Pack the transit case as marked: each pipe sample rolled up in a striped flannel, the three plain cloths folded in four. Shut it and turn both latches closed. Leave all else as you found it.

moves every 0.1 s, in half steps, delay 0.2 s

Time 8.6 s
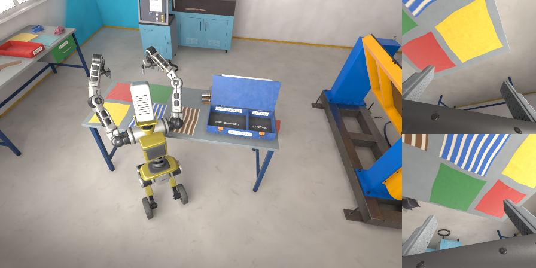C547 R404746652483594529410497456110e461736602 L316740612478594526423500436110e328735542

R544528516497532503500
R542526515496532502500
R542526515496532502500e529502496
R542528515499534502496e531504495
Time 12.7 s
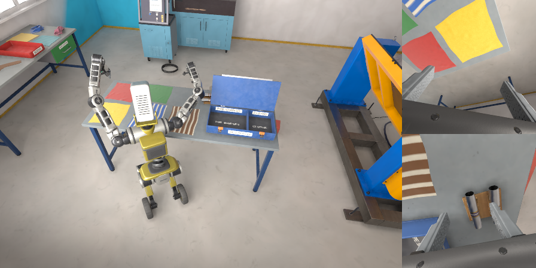C547 R499800680522598502502498600067e501767611 L316740612478594526423500436110e328735543

R554538507495500493500e509526505
R547540503494500495500
R540544500495500496497
R533548499498500496500
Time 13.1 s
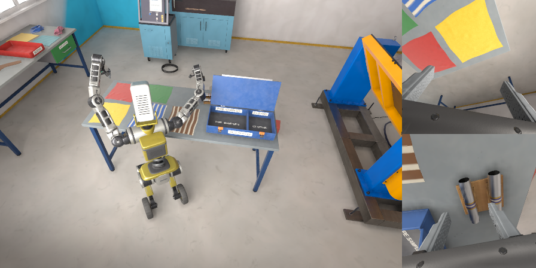C547 R512808681525597498502502600063e503772613 L316740611478594526423500436110e328735542

R528552498e520534498
R523560498498500499500e518538497
R517564496
R507540498
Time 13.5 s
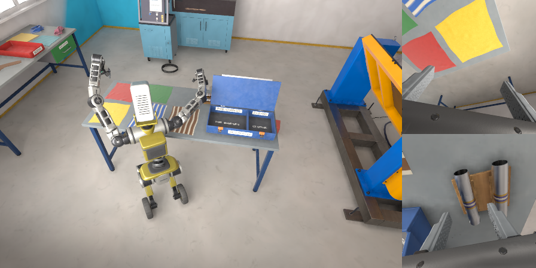C547 R519819681527596496502503600060e507779612 L316740611478594526423500436110e328735542

R503512500
hold
hold
R500500500
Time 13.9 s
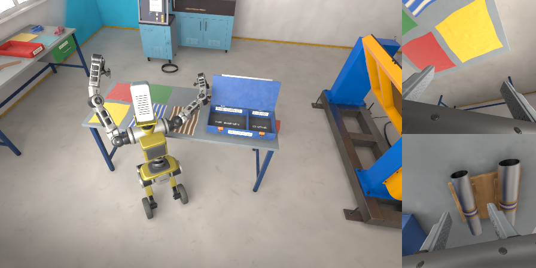C547 R521826681527596496502504600060e508781611 L316740612478594526423500436110e328735542

R500504500
R503508500
R503512500
R503512500
R504510498
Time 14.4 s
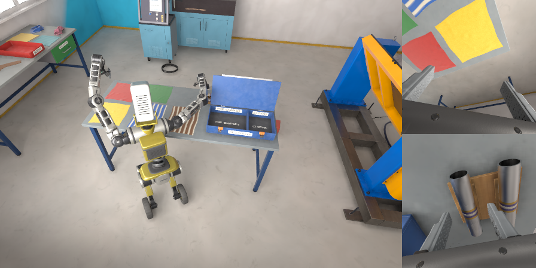C547 R521828681527596496502504600060e508782611 L316740612478594526423500436110e328735542

R504510498
R503512500
R503512500
R503510500
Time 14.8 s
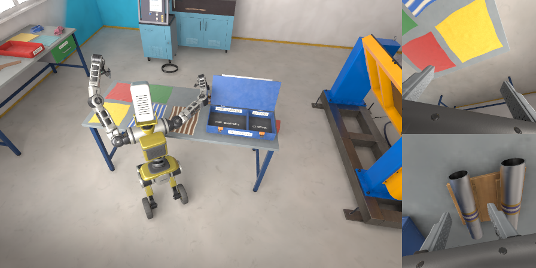C547 R522830681527596496502504600060e509783611 L316740611478594526423500436110e328735542

R503510500
R503510500
R503510500502500501500
R503512500
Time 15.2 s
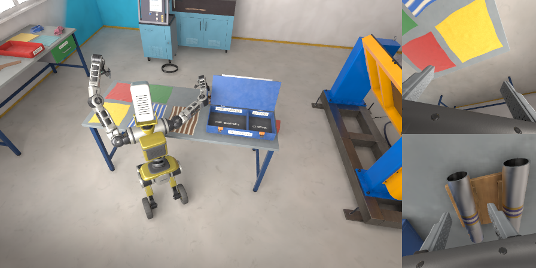C547 R523832681527596496502504600060e509784611 L316740612478594526423500436110e328735542

R503512500
R503510500
R503510500
R504510498
